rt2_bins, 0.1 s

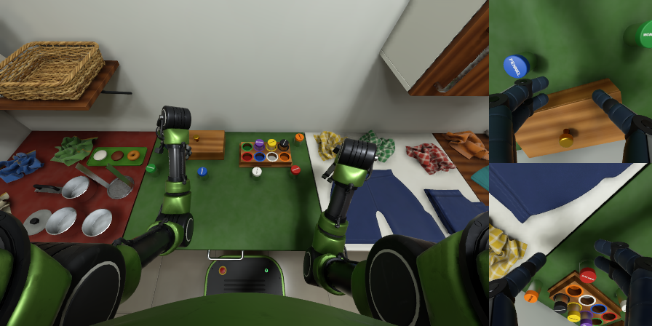R 461 -339 952, 10 0 -99, -76 64 -8, 59, tips 0 -39 146, 12 37 147, -12 37 147. L 554 277 933, 0 0 -100, 38 92 0, 53, tips 0 36 145, 12 -35 147, -12 -35 146. Base. Head 0 57. Camera 103 0 1565, 54 0 -84, 0 -100 0

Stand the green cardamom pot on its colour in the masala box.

0 128 128 128 128 128 128 134 128 128 128 128 128 128 128 128 128 126 141 127 129 128 130 146 128 128 128 128 128 128 128 128 128 128 128 128 128 128
